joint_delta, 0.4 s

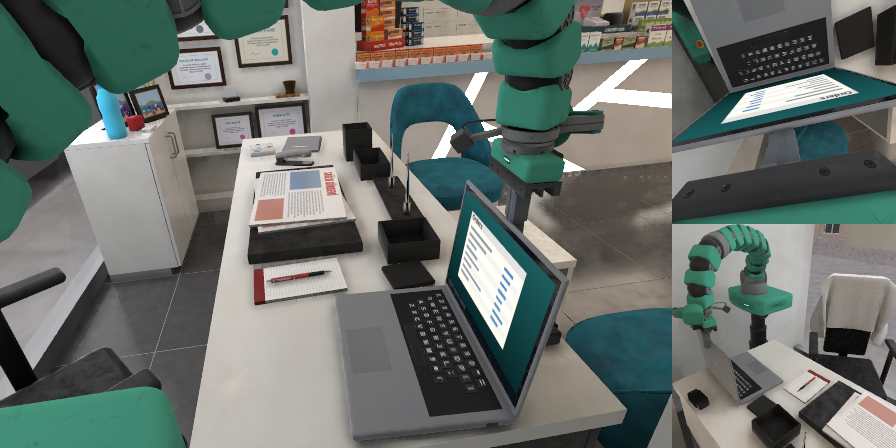R joints -74 19 26 9 -27 26 37, 557 397 221, 1 0 -100, 8 100 1, 0. Torso joints 379. Camera 236 -96 521, 11 88 -46, 99 -15 -5

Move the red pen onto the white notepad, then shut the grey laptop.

R506451503577360458691500
